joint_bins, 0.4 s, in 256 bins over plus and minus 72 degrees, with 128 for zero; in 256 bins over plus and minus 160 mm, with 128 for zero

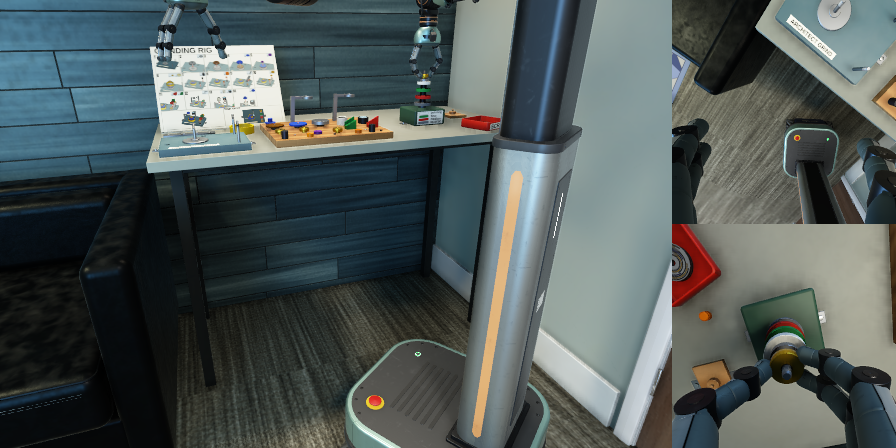R joints 5 53 75 -127 85 123, 421 -584 1019, 0 0 -100, 71 70 0, 18, tips 0 -18 145, 12 18 146, -12 17 146. L joints 31 0 84 0 -115 90, 563 238 1105, 0 0 -100, 0 -100 0, 126, tips 0 75 145, 12 -74 147, -12 -74 147. Torso joints 941. Base. Camera -300 840 1124, 57 -72 -39, -79 -62 -1

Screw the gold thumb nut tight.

129 128 127 128 128 119 7 128 128 128 128 128 128 128 128 128 128 128 128 128 128 128 255 128 128 128 128 128 128 128 128 128 128 128 128 128
